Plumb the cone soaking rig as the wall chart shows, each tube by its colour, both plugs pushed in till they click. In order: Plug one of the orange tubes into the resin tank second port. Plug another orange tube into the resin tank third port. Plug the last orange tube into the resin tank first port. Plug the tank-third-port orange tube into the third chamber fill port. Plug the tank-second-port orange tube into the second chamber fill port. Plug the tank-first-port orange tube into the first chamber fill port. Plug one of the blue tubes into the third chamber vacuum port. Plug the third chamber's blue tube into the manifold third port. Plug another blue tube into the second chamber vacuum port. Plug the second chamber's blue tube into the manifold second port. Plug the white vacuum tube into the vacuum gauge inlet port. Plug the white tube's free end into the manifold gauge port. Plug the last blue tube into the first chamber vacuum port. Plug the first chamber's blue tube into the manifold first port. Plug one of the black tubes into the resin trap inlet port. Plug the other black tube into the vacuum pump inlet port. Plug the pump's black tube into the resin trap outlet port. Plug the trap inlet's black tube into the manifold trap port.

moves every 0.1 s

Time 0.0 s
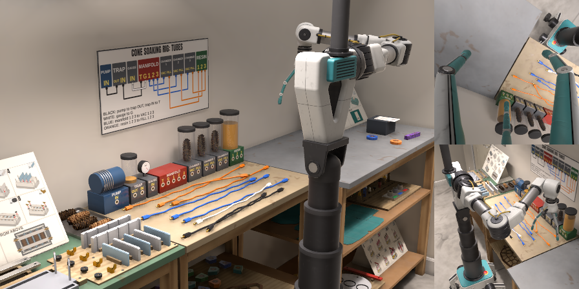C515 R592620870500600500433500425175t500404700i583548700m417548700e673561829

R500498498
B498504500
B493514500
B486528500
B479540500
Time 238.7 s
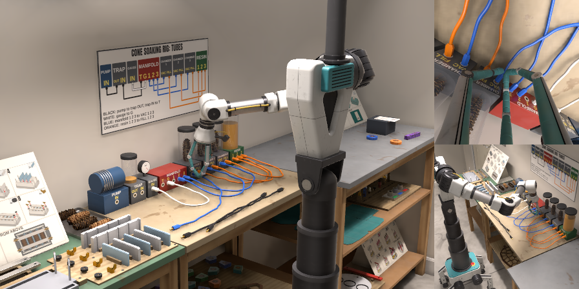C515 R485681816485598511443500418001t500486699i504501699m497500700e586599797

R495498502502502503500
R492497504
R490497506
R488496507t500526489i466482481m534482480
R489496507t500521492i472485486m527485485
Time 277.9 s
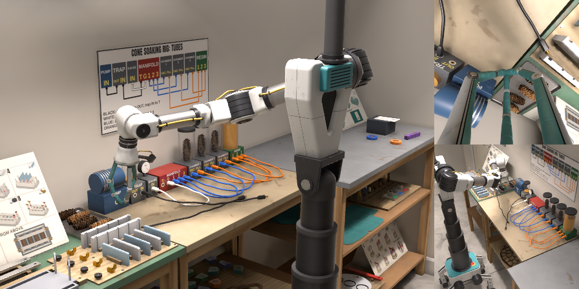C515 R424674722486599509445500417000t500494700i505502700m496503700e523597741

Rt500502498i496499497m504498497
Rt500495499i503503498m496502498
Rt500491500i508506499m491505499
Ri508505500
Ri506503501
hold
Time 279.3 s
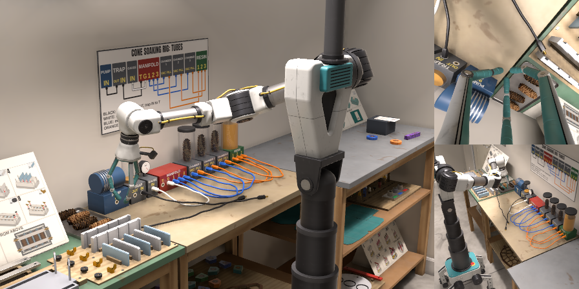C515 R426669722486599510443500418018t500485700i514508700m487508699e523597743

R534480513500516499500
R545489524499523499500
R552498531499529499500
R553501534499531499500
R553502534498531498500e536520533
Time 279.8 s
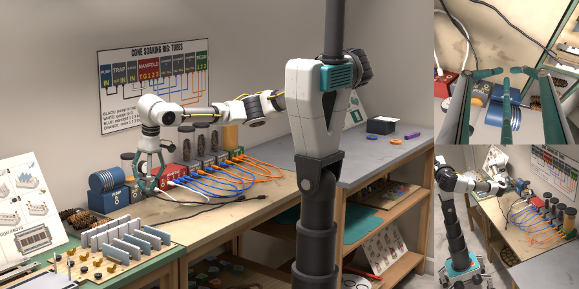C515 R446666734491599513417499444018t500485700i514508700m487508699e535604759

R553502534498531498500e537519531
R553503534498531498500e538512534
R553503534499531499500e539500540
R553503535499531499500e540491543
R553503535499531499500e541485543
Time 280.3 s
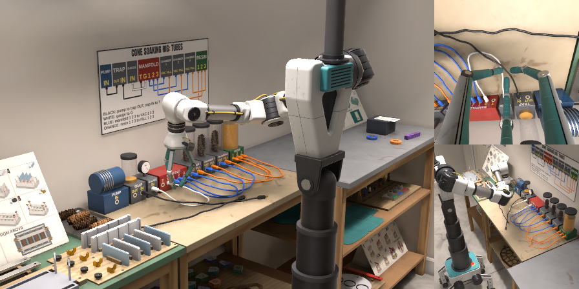C515 R469668750497599513401499487018t500485700i514508700m487508699e553608775

R553503534498532499500e544491537
R553502534498532499500e547491534
R554502534498531499500e550491531
R554502535498531500500e552493527
R554503534498531500500e555498522
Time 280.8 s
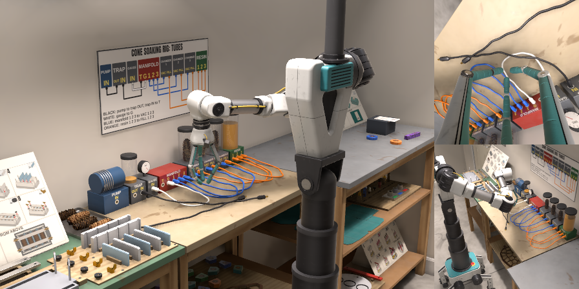C515 R491669764502599510404499530018t500485700i514508700m487508699e574604790

R553503534498531500500e556501518
R549503531499528500500
R544502528499525500500
R534501521499520500500
R525500515500515500500
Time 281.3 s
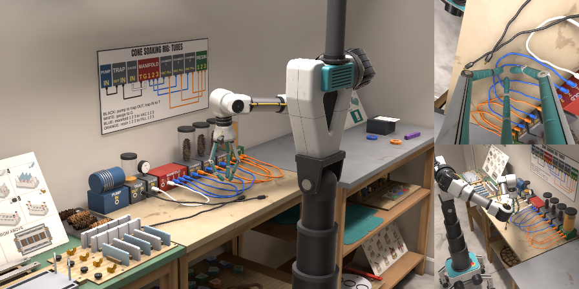C515 R512671778505600506426500567018t500485700i514508700m487508699e596604796

R516500509500510500500
R510500505500506500500
hold
R502499500
hold
hold
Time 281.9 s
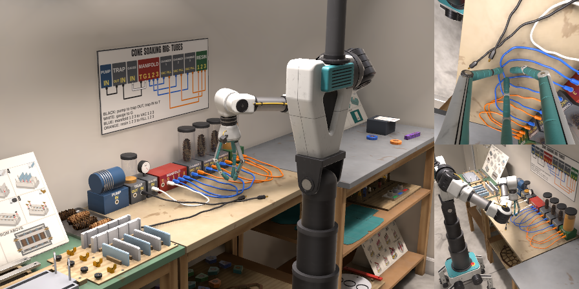C515 R516671780505600505431500572018t500485700i514508700m487508699e601604797

R498499492500496499500
R494499483500492500500
R489499471500487500500
R486499465501483500500
R487499465501483500500
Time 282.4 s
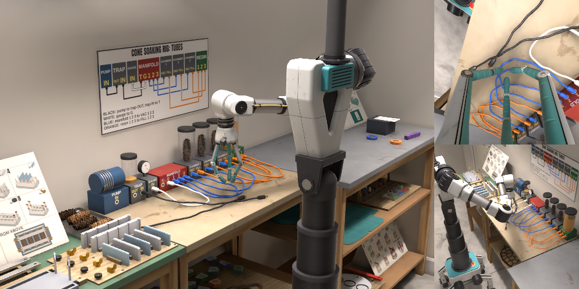C515 R512671771505600506420500560018t500485700i514508700m487508699e596606796

R488498469500484500500
R492499476500489500500
R494499484500492500500
R497499491
hold
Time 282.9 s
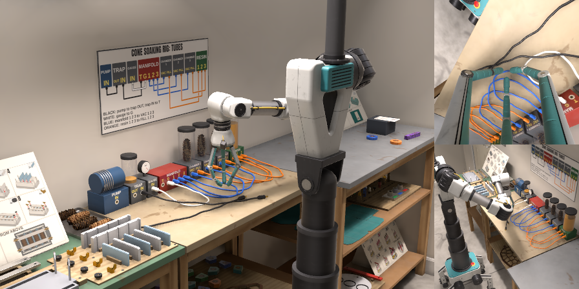C515 R509671763504600507412500548018t500485700i514508700m487508699e590607794

hold
R500499498
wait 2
R498507490500503500500
R496516482500506500500
R494527474500509500500e490516488
R494533472500510500500
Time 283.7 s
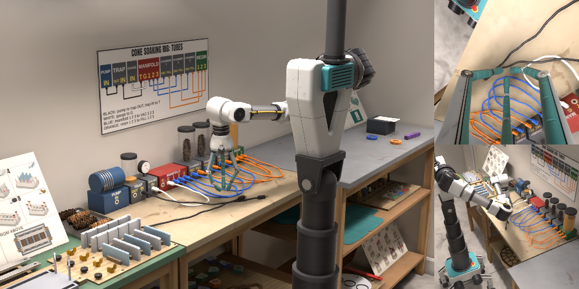C515 R508676759504600506415500553018t500485700i514508700m487508699e588611791

R495532479500508500500
R498527487500505500500
R500518494
R500511497
R500505499
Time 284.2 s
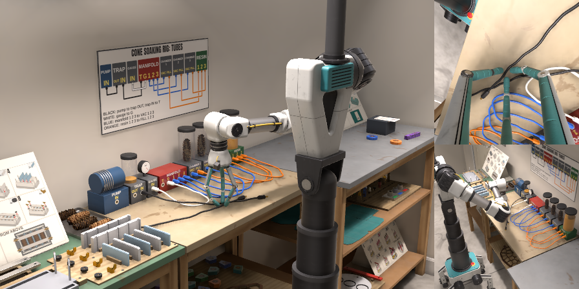C515 R507687753505600506420501559018t500485700i514508700m487508699e586616787

R500502499
hold
hold
hold
hold
Rt500505500i495498500m504498500
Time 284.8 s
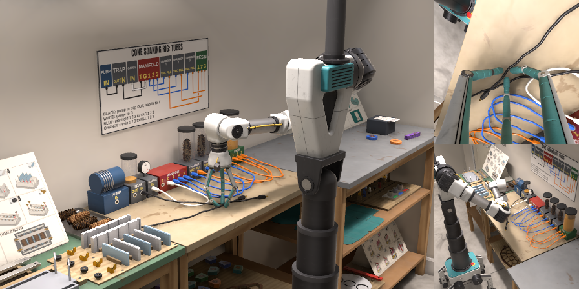C515 R507687753505600506420500559018t500485700i514508700m487508699e586616787

R501499500
R501500500t500505500i495497500m504498500
Rt500505500i495497500m504498500
Rt500506500m504497500
Rt500507499i494496499m505497499
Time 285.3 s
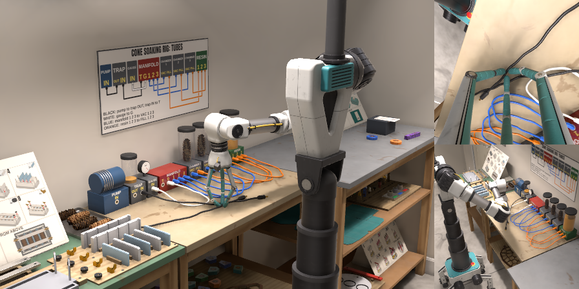C515 R507687753505600506420500559010t500490701i510506701m490506701e586616787

R500501499t500503499m506496499
Ri497498499
Rt500509496i491494496m509494496
R501500499t500521491i477487489m523487488
R502497499t500531486i465480481m535480480
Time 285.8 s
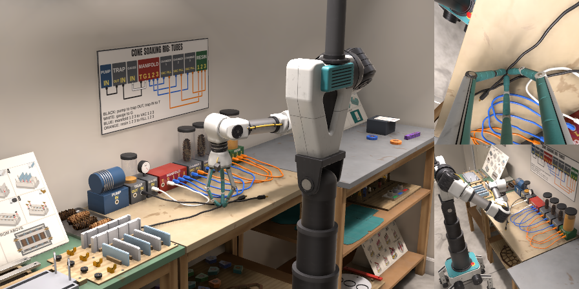C515 R507688753505600506420500559006t500492700i508505699m491505700e586616787

R503492499501501500500t500533485i462478478m538478478
R508484498501503500500
R515479497500506500500
R529483495500512500500
R540492493500516500500
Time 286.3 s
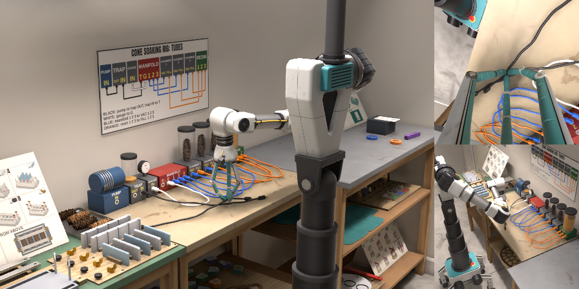C515 R514682753505600506426500567005t500493699i508505699m492505699e590615789

R538506493500515500500
R528515495500510499500
R514517497500505499500
R506513498
hold
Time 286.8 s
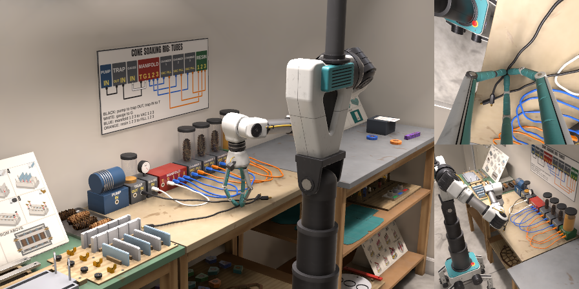C515 R523687751506600505434500575005t500493699i508505699m492505699e600618788

hold
hold
hold
hold
hold
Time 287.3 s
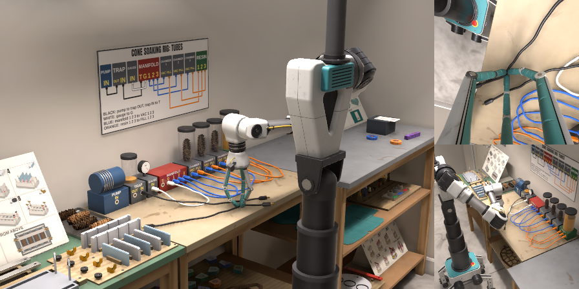C515 R523687752506600505434500575005t500493699i508505699m492505699e600618788

R499499500500498500500
R498499501500496500500
R497499502500494500500e500493505
R497499503500493500500
R497499503500493500500
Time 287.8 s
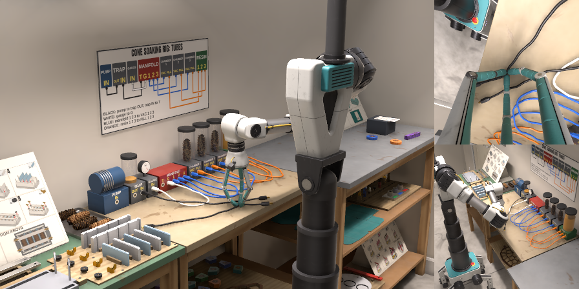C515 R522687753506600505430500571005t500493699i508505699m492505699e600617789

R498500502500493500500
R498499501
hold
hold
hold
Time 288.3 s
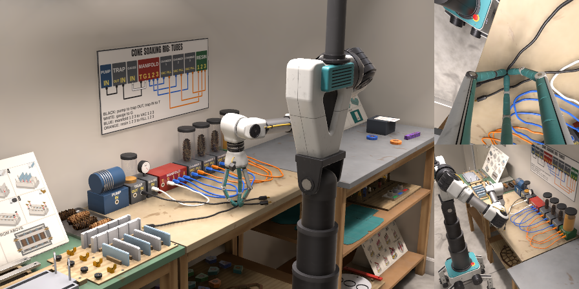C515 R521688754506600506425500567005t500493699i508505699m492505699e599616790

hold
Rt500531486i463478479
Rt500522490i473483486m528484485
Rt500505496i491494495m509494495
Rt500493500i504502500m496502500
Rt500492500i506503500m495504500
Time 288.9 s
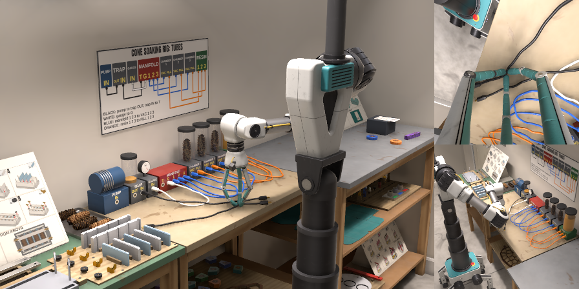C515 R521687754505600506425500567008t500490699i509505699m491504699e599616790

Rt500492501i506504501m494504501
Rt500496501i504502501m497502501
Rt500500501i501500500m499500500
Rt500501500
Ri499500500
R500498499
R499493498
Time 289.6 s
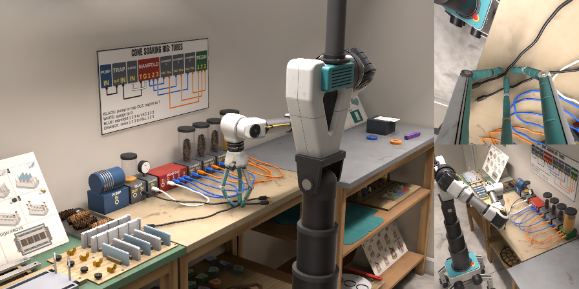C515 R521687754506600506425500567020t500484700i514508699m486508700e599616790

R497487496500499500500
R492477491500496500500
R486470486500490500500
R478467482500481500500e469487503
R471469479500472500500e460474508
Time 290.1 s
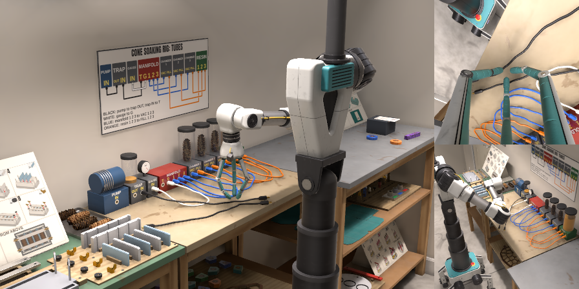C515 R516677749504600506416500555019t500484700i514508699m486508700e593614790

R467474477500466500500e456472506
R466479477500464500500e458475502
R466484477500463500500
R467488477500463500500
R467492477500463500500
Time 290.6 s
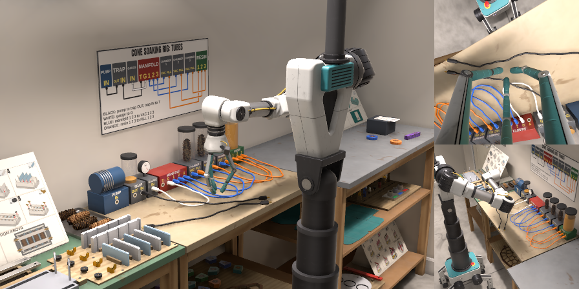C515 R502670741501600508400500509019t500484700i514508699m486508700e574604790

R467495478500463500500
R467498478500463500500
R466499478500463500500
R466500478500463501500
R467500478500463501500
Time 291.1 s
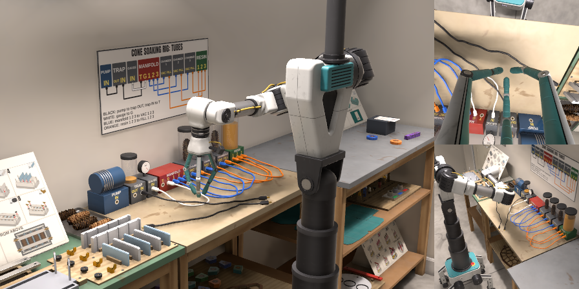C515 R487669732497600507411501455019t500484700i514508699m486508700e559600785

R467500478500463501500
R467500478500463500500
R467501478500463500500
R467500478500463500500
R467501478500463501500e477494483
